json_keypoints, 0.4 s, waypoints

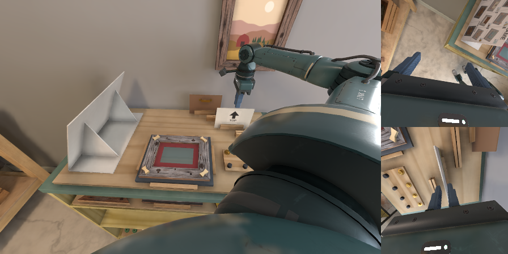R 330 -599 165, 0 0 -100, 67 -75 0, 16. L 596 253 415, 29 -19 -94, -56 -83 -1, 110. Base. Head -45 42. Camera 88 -59 522, 52 -53 -67, -71 -71 0
{"right": {"points": [329.8, -599.5, 285.4, 317.7, -585.9, 165.4, 341.6, -612.6, 165.3]}, "left": {"points": [561.6, 275.3, 527.7, 559.9, 199.0, 414.5, 632.2, 307.0, 415.3]}, "base": [0.0, 0.0, 0.000], "head": [-0.786, 0.734]}

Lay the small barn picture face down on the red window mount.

{"right": {"points": [331.2, -598.1, 253.4, 319.0, -584.6, 133.5, 342.8, -611.3, 133.4]}, "left": {"points": [561.7, 275.5, 527.6, 560.0, 199.2, 414.5, 632.3, 307.2, 415.2]}, "base": [0.1, 0.2, 0.000], "head": [-0.784, 0.734]}
